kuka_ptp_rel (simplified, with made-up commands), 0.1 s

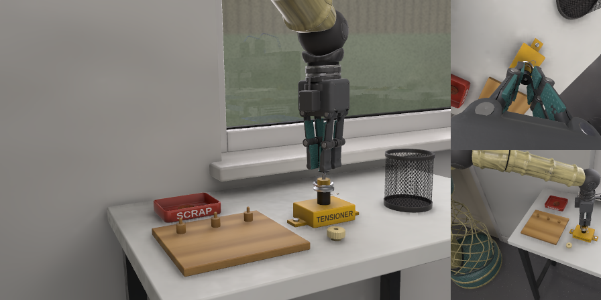R joints 126 45 12 64 -40 -63 -163, 821 -700 1050, 0 -1 -100, -48 -88 1, 17. Torso joints 737. Base. Camera -9 -852 1222, 91 38 -18, 38 -92 -4

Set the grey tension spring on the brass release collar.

PTP_REL {A1 -0.06, A2 0.02, A3 -0.01, A4 0.08, A5 -0.02, A6 0.14, A7 0.03}
GRIP(14.6)
